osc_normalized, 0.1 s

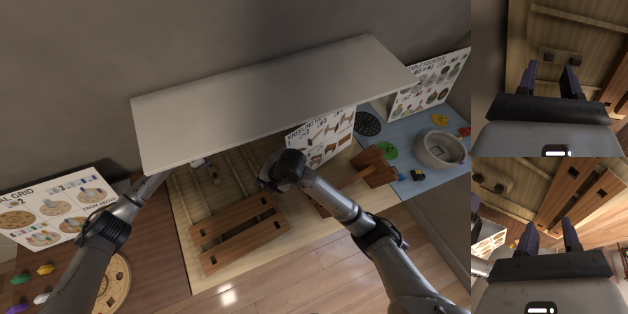R 386 -123 253, -2 27 -96, -52 -82 -22, 42. L 552 104 143, 13 -34 -93, -93 -37 0, 42. Base. Head -5 66. Camera 219 -5 890, 41 -4 -91, -9 -100 0

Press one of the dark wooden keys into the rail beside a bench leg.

[0.000, 0.000, 0.000, 0.000, 0.000, 0.000, 0.11, 0.000, 0.000, 0.000, 0.000, 0.000, 0.000, 0.11, 0.000, 0.000, 0.000, 0.000, 0.000]
